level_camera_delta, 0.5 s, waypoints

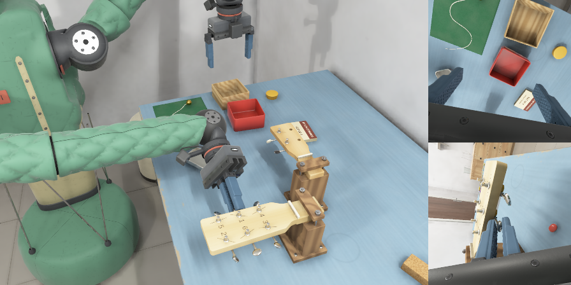R 27 568 469, 28 31 -91, -52 84 13, 10. L 30 458 927, 0 100 0, 90 0 44, 110. Camera 675, -2 64 77, 100 3 0

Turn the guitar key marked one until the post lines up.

R500501501477475574496 L500500501500500500500
